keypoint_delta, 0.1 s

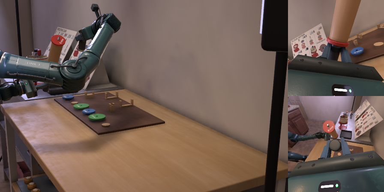R -257 176 1659, -64 32 70, 67 -22 71, 29. L -458 407 1875, 87 -19 46, 47 62 -63, 30. Base. Camera 508, 0 25 97, 100 0 0

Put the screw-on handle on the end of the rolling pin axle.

R477472507490483492468483480 L500499500494491507505506492 B500500500
